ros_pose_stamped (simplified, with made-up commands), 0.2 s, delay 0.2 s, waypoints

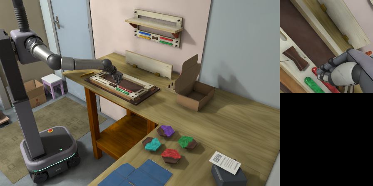R 466 -509 958, 0 0 -100, 97 26 0, 0, tips 13 37 104, 20 43 106, 5 42 105, -8 34 51. Base. Camera -202 -1716 1728, 49 69 -53, 82 -58 1
pose: {position: {x: 0.4664, y: -0.5094, z: 0.9580}, orientation: {x: -0.610, y: -0.793, z: 0.002, w: 0.001}}
gripper: {position: 0.0000}
thumb: {thumb_x: 0.0129, thumb_y: 0.0373, thumb_z: 0.1045}
index: {index_x: 0.0202, index_y: 0.0426, index_z: 0.1056}
middle: {middle_x: 0.0054, middle_y: 0.0424, middle_z: 0.1050}
ring: {ring_x: -0.0082, ring_y: 0.0343, ring_z: 0.0512}
base: {forward: 0.0000, left: 0.0000, turn_left: 0.000}

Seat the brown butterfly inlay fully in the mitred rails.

pose: {position: {x: 0.4607, y: -0.4534, z: 0.9352}, orientation: {x: -0.608, y: -0.794, z: 0.000, w: 0.000}}
gripper: {position: 0.0003}
thumb: {thumb_x: 0.0130, thumb_y: 0.0410, thumb_z: 0.1033}
index: {index_x: 0.0194, index_y: 0.0403, index_z: 0.1047}
middle: {middle_x: 0.0051, middle_y: 0.0399, middle_z: 0.1037}
ring: {ring_x: -0.0082, ring_y: 0.0353, ring_z: 0.0501}
